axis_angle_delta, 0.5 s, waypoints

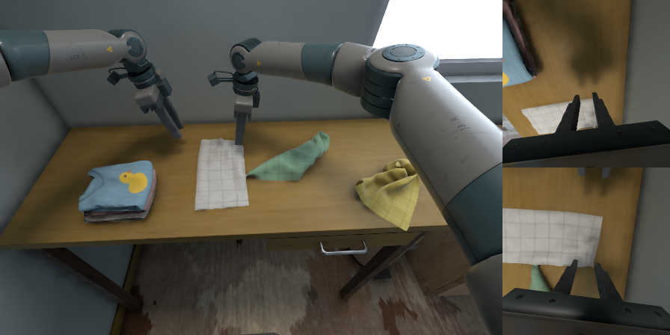R 735 5 884, 0 12 -99, 100 -5 -1, 42. L 730 194 921, 0 -25 -97, 100 0 0, 30. Base. Head -3 49. Camera 136 -3 1417, 65 -3 -76, -5 -100 0

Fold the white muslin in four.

right position: -0.3 -0.3 -2.2; rotation: 0.95 -0.04 0.32 8.2; gripper: 3.8
left position: 0.0 0.0 0.0
base: 0.0 0.0 0.0
